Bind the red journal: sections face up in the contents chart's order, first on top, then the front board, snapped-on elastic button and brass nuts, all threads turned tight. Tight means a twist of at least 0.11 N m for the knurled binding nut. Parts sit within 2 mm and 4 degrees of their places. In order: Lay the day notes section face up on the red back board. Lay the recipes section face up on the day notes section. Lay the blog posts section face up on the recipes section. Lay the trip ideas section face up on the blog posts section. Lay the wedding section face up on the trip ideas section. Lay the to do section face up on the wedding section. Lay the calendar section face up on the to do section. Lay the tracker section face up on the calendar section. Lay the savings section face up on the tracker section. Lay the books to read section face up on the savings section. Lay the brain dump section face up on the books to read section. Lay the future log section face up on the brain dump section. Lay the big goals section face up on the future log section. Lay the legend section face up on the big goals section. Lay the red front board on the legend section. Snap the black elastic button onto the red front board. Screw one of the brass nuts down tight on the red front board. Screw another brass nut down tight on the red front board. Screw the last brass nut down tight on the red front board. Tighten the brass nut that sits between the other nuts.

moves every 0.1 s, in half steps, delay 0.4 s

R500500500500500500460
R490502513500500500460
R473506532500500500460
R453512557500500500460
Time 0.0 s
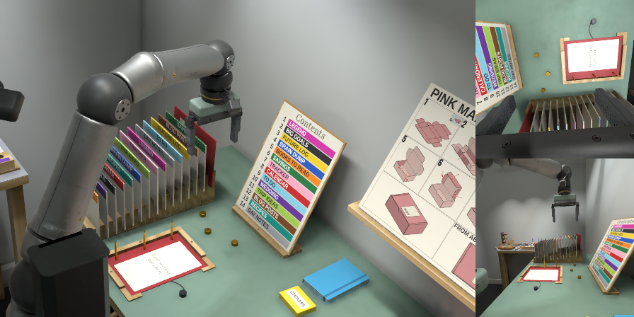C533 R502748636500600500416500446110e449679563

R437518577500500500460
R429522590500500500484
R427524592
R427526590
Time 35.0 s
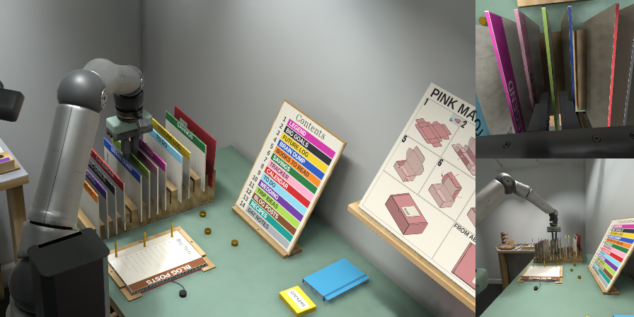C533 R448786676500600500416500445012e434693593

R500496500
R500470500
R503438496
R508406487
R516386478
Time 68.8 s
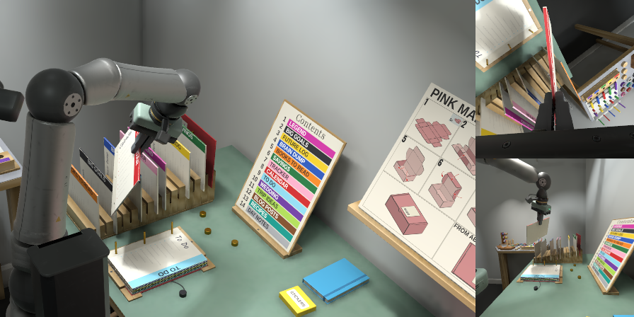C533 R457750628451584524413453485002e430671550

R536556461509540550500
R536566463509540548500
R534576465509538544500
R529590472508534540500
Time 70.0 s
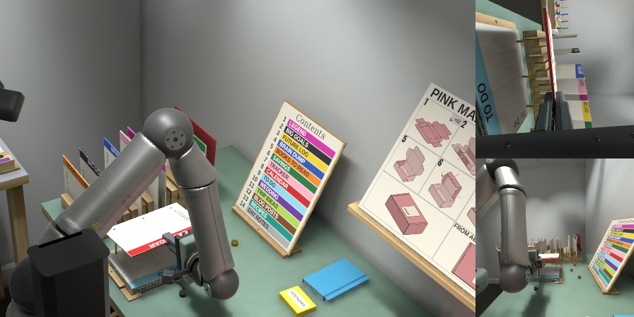C533 R476800608445514582492401512002e482706575

R500498500
hold
hold
hold
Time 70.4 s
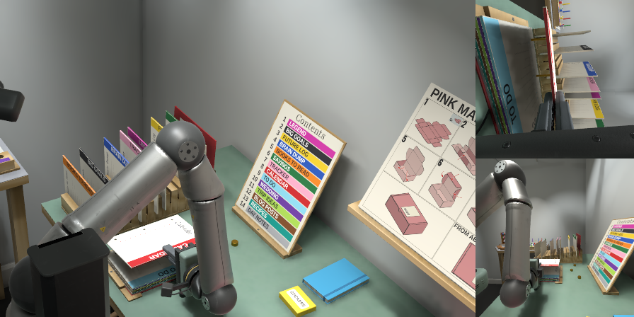C533 R476804608445514583492401512002e485710576

hold
R500502500
R500504500
R502506500502500500500
R502508500
R500510500
R500510500
R500510500
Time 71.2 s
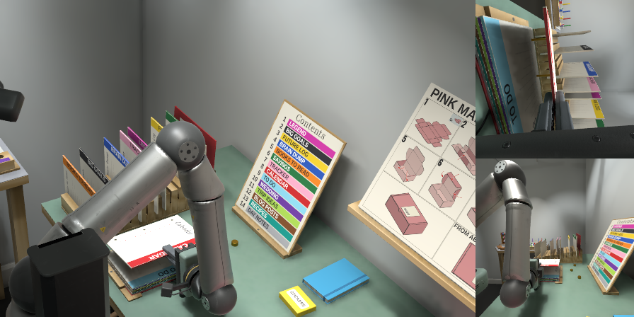C533 R476804608445514583492401512002e485710576

R500510500
R500510500
R500510500
R500508500
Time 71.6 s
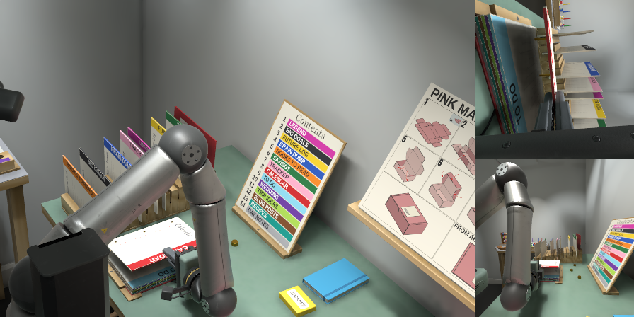C533 R476807608445514583492401511002e486712577

R500504500
hold
hold
R500500500500500500540
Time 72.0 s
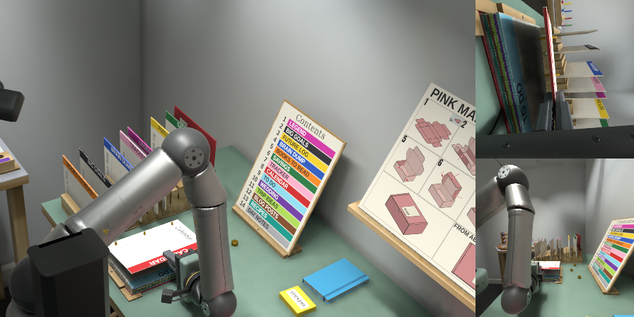C533 R476809608445514583492401511002e488715577

R500500500500500500540
R500500500500500500538
hold
hold
hold
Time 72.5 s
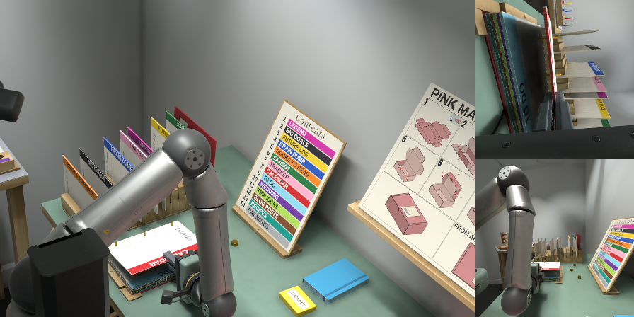C533 R476809608445514583492401511014e488715578

R508496489
R521492469
R524470463499496496500e505466454
R516436476498490488500e473426449
R502410498495482479500
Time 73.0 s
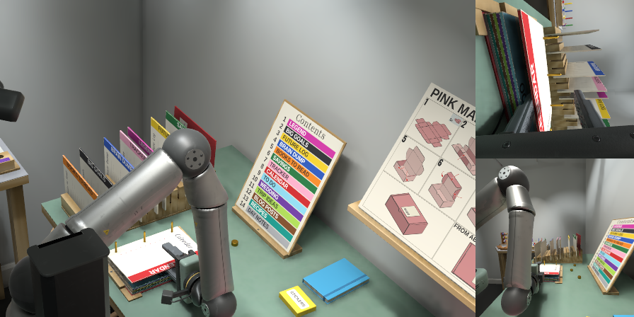C533 R476809608445514583492401511052e488715578

R490404527492474470500
R481410546494468463500
R480418554492466458500
R481426560491464456500
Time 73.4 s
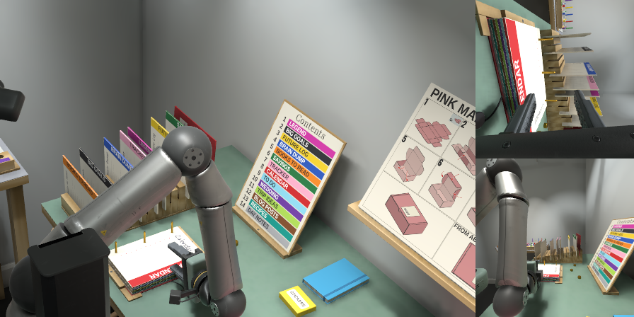C533 R481802602443517581487402512052e486707570

R480432562493462456500
R480440566493462456500
R479448568491462454500
R479456570491462452500
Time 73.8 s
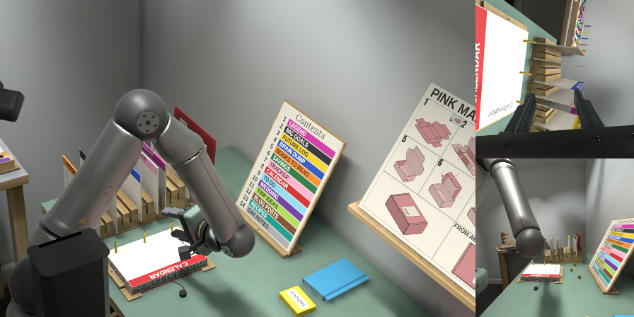C533 R477782611434539565459410512052e463686566

R481462572491462452500
R481468574491460452500
R480474576491460452500
R480480578491462452500
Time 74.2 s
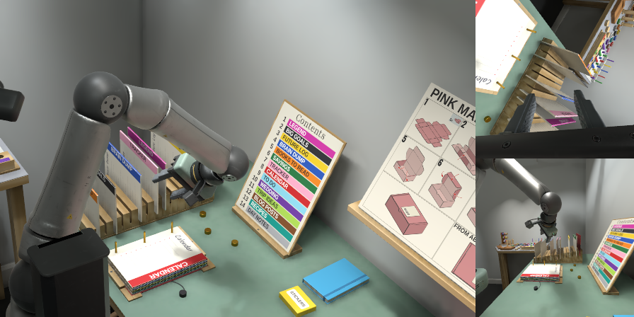C533 R473768625437565541428430500052e446678564

R480486580491462452500
R477492583491462454500
R472500589491462454500
R471508583492468462500
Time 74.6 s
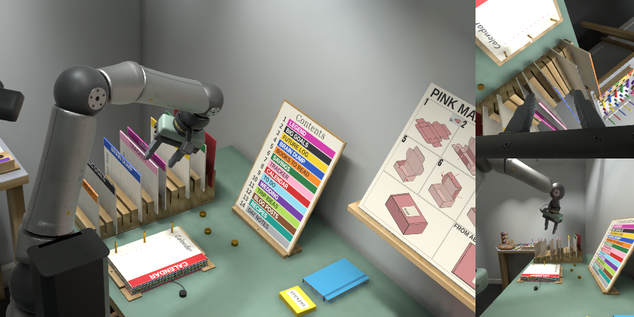C533 R469761641456588519411460479052e438677568

R472514566496480475500
R482514540498490486500
R492508515
hold
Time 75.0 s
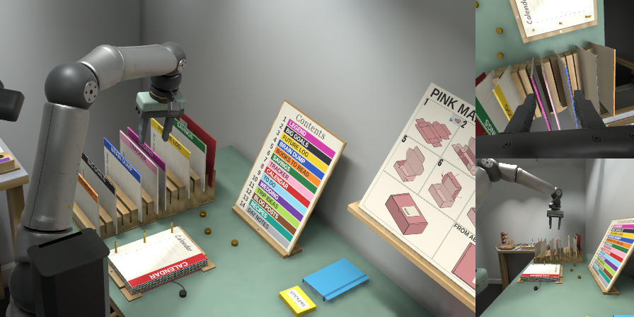C533 R464759660487599503412490454052e431682579

hold
hold
R500500500500500500461
hold
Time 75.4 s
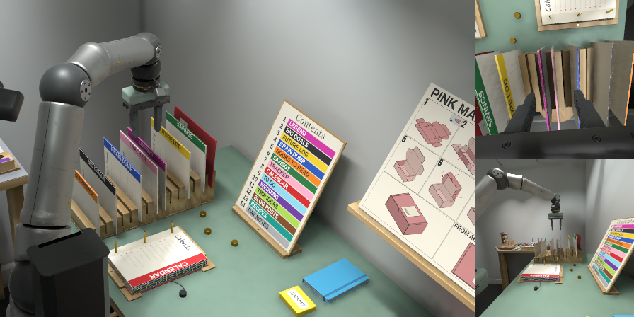C533 R459761670501600500417500445052e427687587

hold
hold
R495506509
R482516528
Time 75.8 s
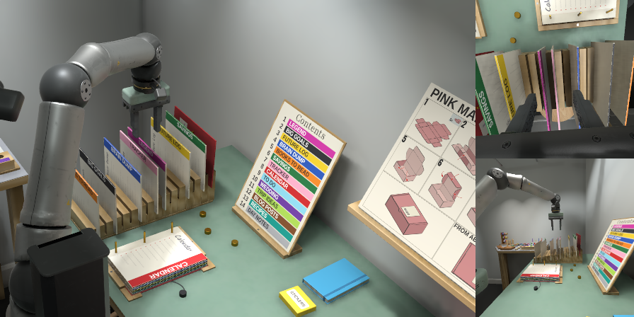C533 R459761670500600500416500445034e427687587

R474538540
R473568542
R479580529
R490570515
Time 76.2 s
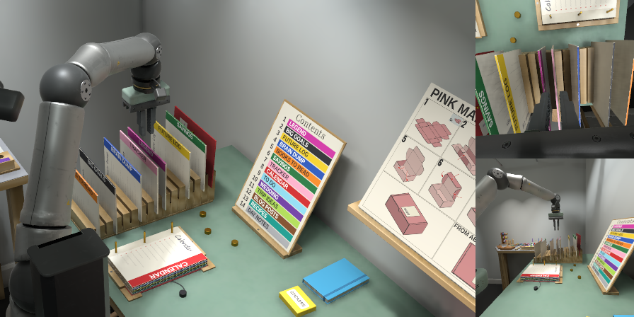C533 R459761671500600500416500445013e427687588

R497556504
R500544500
R500530500
R500512500
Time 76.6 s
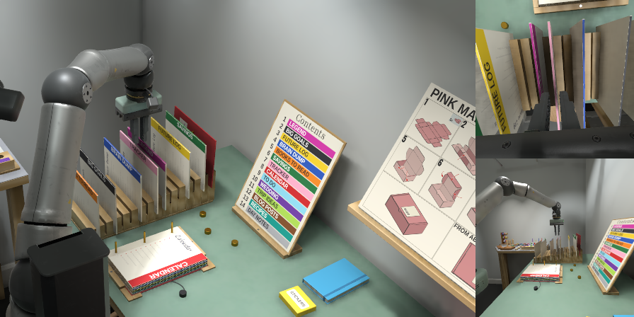C533 R454774679500600499416500445013e426694596

R500502500
hold
hold
R500500500500500500487
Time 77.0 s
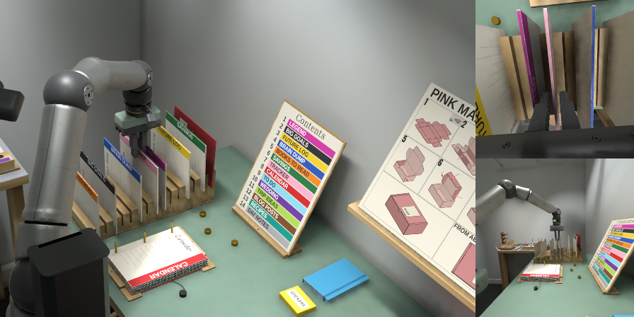C533 R453784679500600500416500445013e426696598

hold
hold
hold
R500484500
R502456498
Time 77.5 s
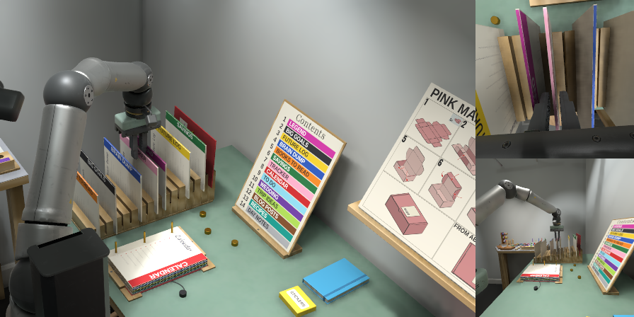C533 R453785679500600500416500445005e426696598

R505422493
R511394481
R521380471
R529384456
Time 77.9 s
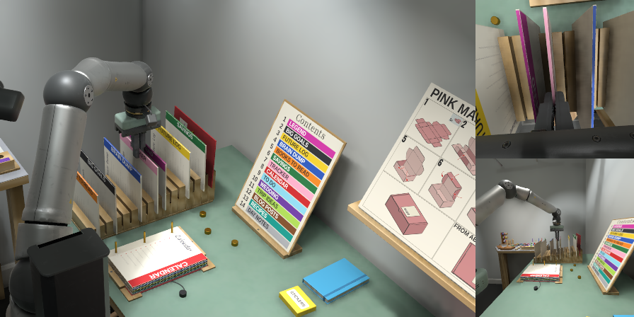C533 R453784679500600500416500445002e426696598

R537396441501502504500
R544414424502506510500
R544440412503516521500
R534470408505528533500
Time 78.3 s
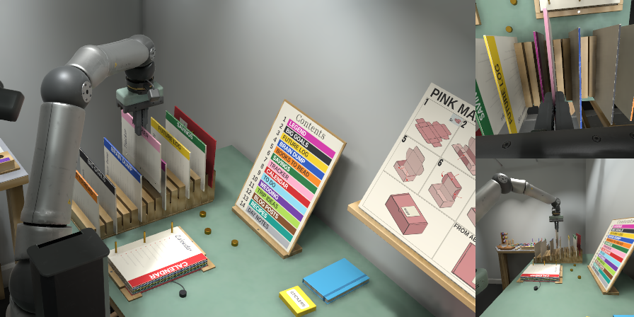C533 R456762676500600500416500445002e427690591

R526492411507536544500
R516508420509540548500
R511518429509542550500
R510522435509542550500
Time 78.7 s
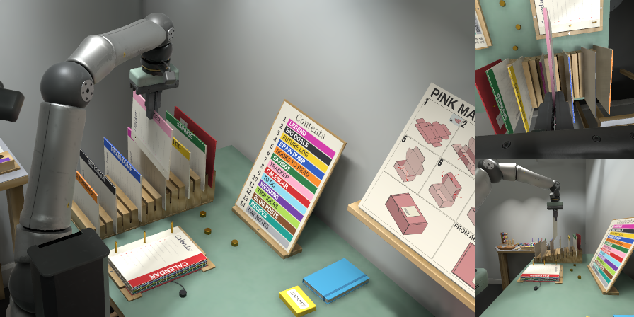C533 R466742657489599503412492453002e432678572

R510528437510542550500
R509534439510542550500
R511540441510540552500
R513546443510540550500
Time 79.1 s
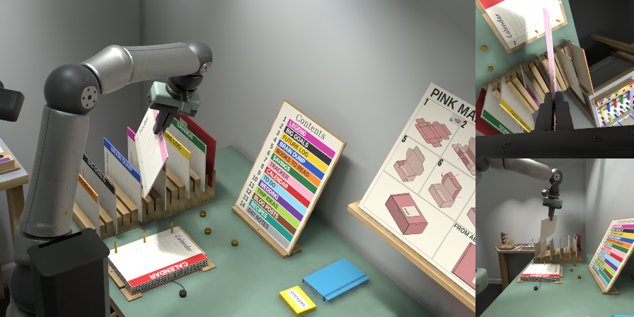C533 R469744641460590516410465476002e435675563

R513554443509540548500
R512562445509540548500
R514572451509538548500
R515584456507534544500e578546546
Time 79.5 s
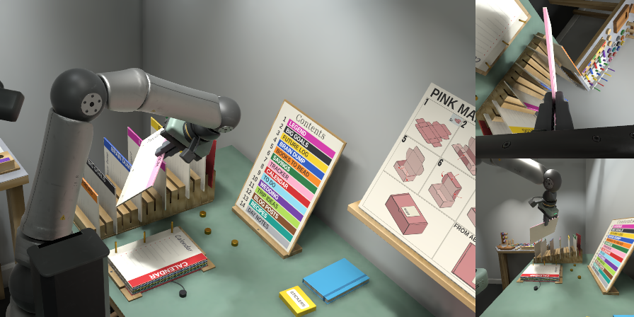C533 R471751628438567540426432499002e440674557

R514596462506532539500
R510608471507528535500
R507612481506522527500
R503612490503516519500
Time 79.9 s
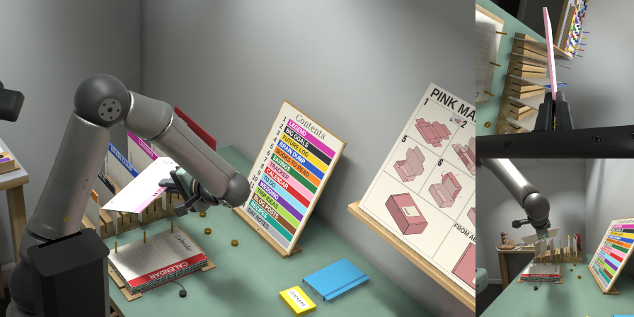C533 R474765616434538565458410511002e451678560

R501594494500510510500
R500564498499504504500
R498534500500500502500
hold
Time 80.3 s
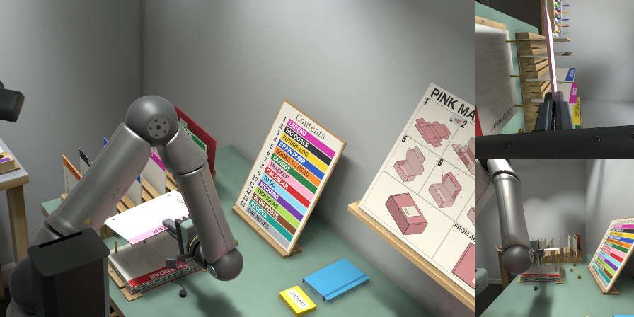C533 R476788609443518580486402512002e473696572

R500502500
hold
hold
hold
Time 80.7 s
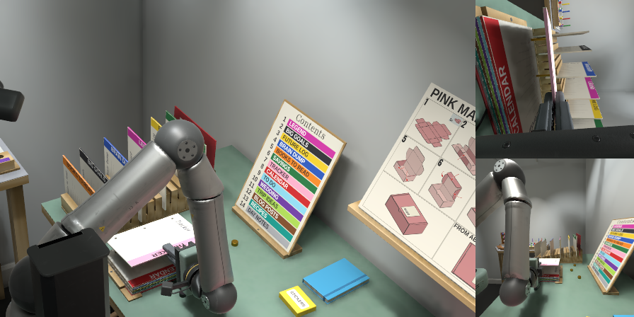C533 R476804608445514583492401512002e485710576

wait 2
R500500500
R500504502502500500500
R500508502
R500508500
R500510500
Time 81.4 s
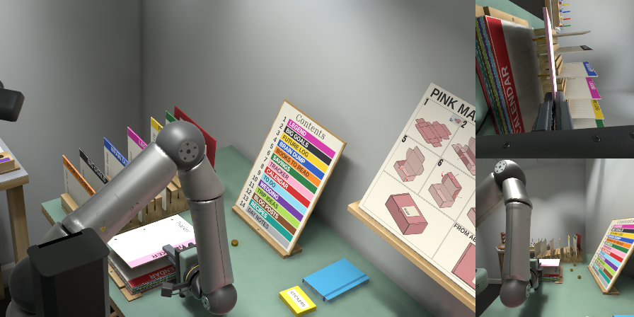C533 R476804608445514582492401512002e485710576

R500510500
R500510500
R500510500
R500510500
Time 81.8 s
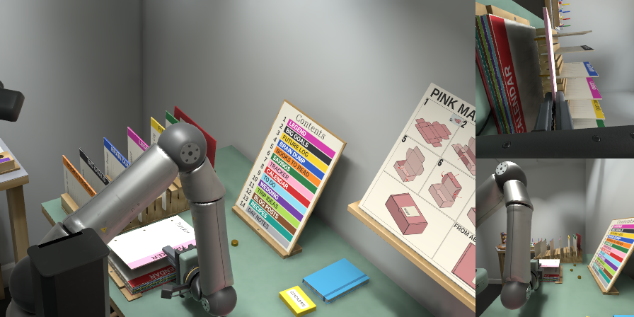C533 R476805608445514583492401511002e485711577

R500510500
R500508500
hold
hold
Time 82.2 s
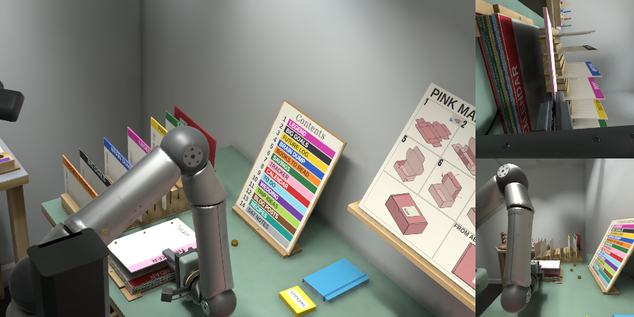C533 R476808608445513583492401511002e487714577

hold
R500500500500500500540
R500500500500500500540
R500500500500500500538
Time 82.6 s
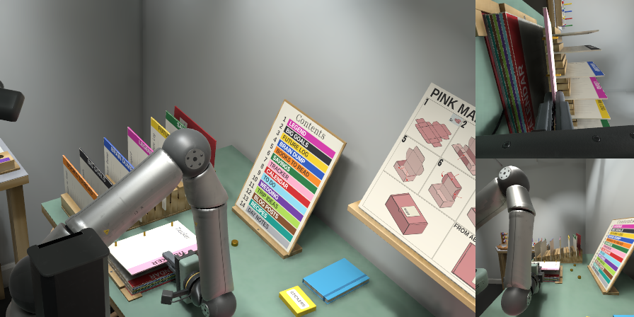C533 R476809608445514583492401511002e488715578

hold
R508498489
R521492469
R526468464499496496500e503466454
R519432479500490488500e471426451
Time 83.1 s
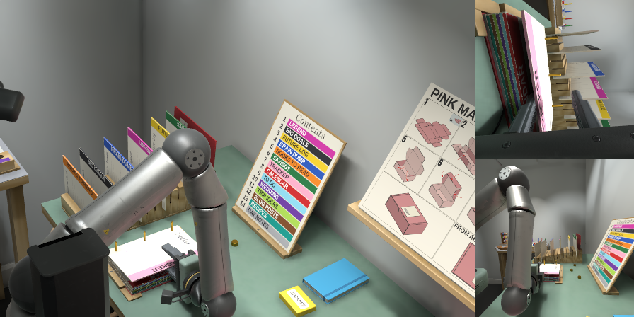C533 R476809608445514583492401511045e488715578

R513406506499484478500e434406470
R511402536497476469500
R512404556498472463500
R512412567498470461500
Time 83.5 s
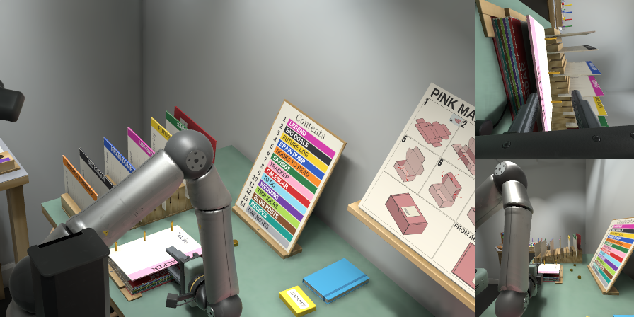C533 R480806603444515582491401512045e488712573

R513422573496470459500
R516428579497470457500
R516434581497468455500
R517440584497466455500
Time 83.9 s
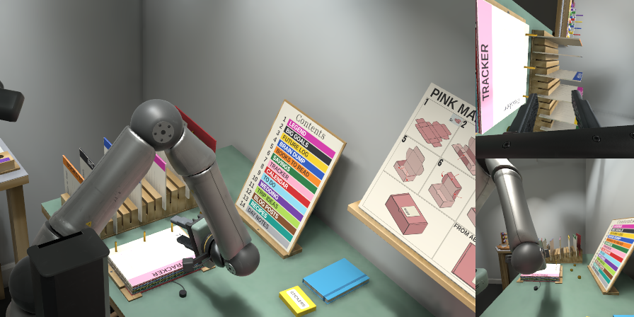C533 R483785610437530571467406510045e471692568

R517448586499466455500
R519456590499466453500
R518460592497466451500
R518466594497466451500
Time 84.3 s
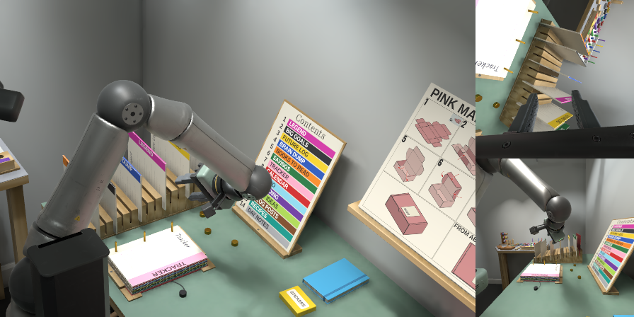C533 R486769627435553554437423500045e457684568

R518472596497466453500
R517480600497466453500
R512488603497466453500
R506494606497468453500
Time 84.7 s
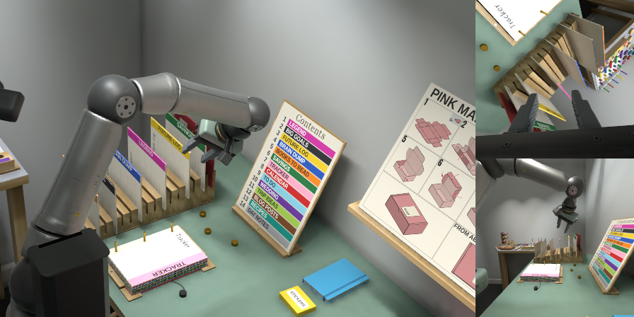C533 R490758646447577536416450481045e452685575

R497504597498472461500
R488514575500482474500
R489516545500490486500
R495508517501496494500
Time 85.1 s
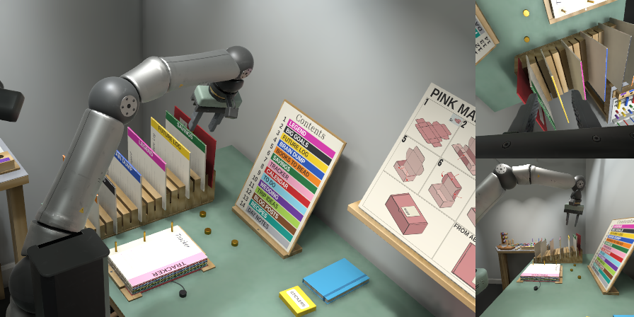C533 R494753668470593522411481458045e450694589

R502502502
hold
hold
R500500500500500500468
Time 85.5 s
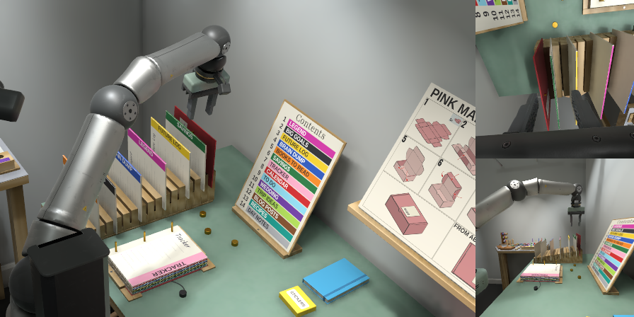C533 R492754685488598517416499445045e449705600

hold
hold
hold
R492506513
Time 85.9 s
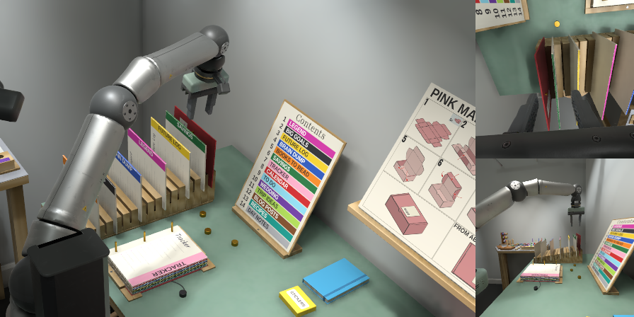C533 R492755686489598518417500445045e449705600

R476514535
R463532553
R460558561
R468576550
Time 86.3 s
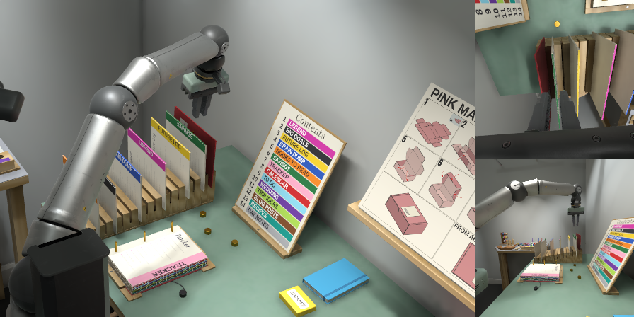C533 R492755686489598518417500445013e449705600

R484576526
R495562507
R500552500
R500536500
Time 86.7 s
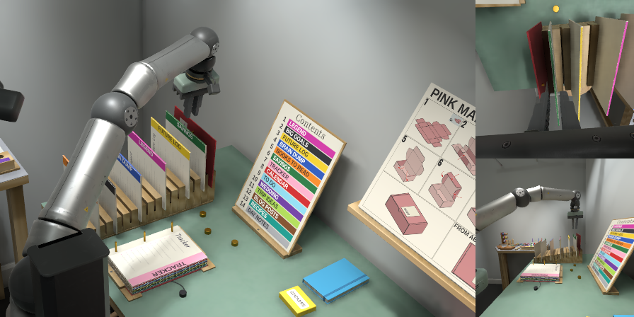C533 R486762696489598517417500445013e448713607

hold
hold
hold
R500500500500500500487
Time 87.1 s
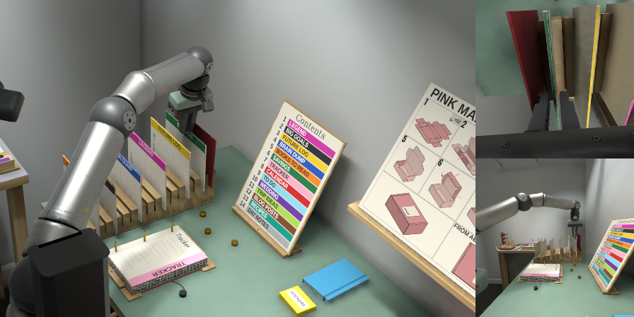C533 R483777699488598518417500445013e447717610

hold
hold
hold
R500486500
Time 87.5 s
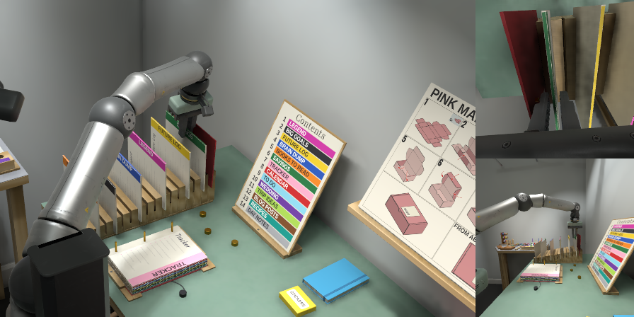C533 R483778699489598518417500445013e446717610

R502458498
R505424491
R511396483
R518382472
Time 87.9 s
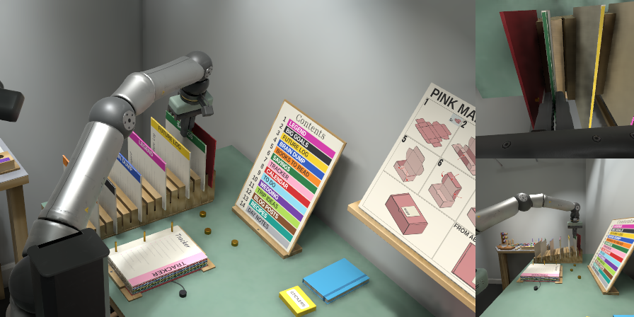C533 R483778699489598518417500445003e446717610

R526384460
R533398442499502504500
R538412425501506508500
R530436412504512515500e491420440
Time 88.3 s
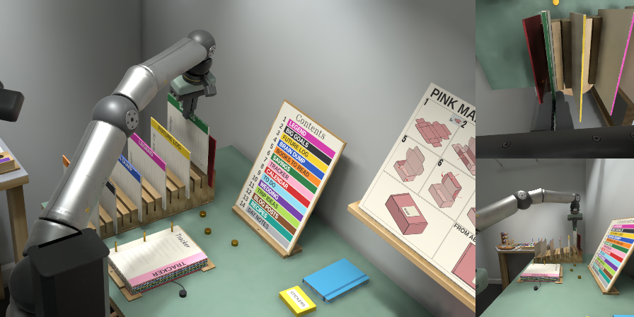C533 R485760697489598518417500445003e448715608

R513464405504522525500e477408424
R498486405505530535500e481414416
R488502405508534542500e483426414
R480512408509536544500
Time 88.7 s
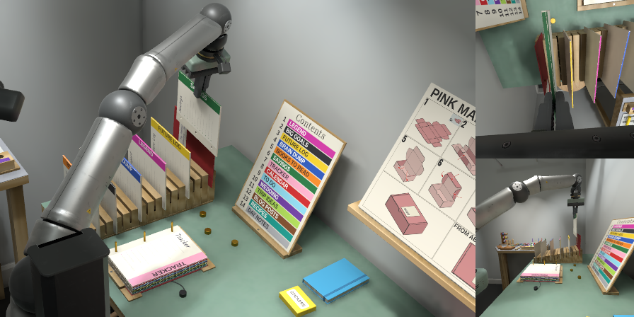C533 R493738682485597519415497448003e453707600

R475518411509538546500
R475524415507538548500
R474530419507538548500
R476536421509538548500
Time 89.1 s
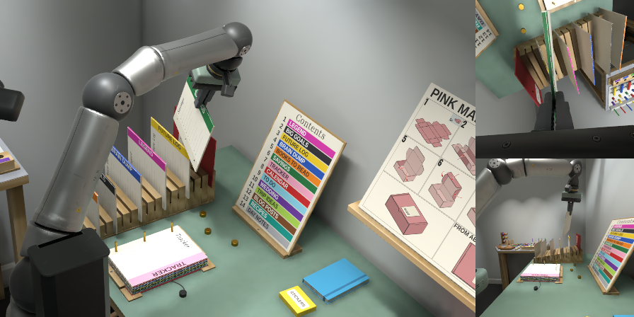C533 R491736661465588531409475468003e448688582

R478542422509536548500
R477550426507536546500
R479558428507536544500
R482564431507536544500
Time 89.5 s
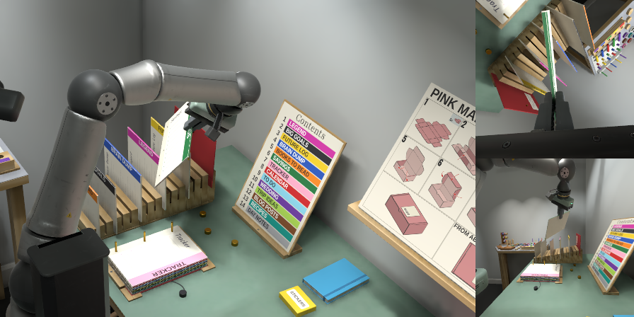C533 R485742643448569550418444492003e445678565

R486572433508534542500
R485582437508532540500
R486590443508530538500
R489598454507526535500
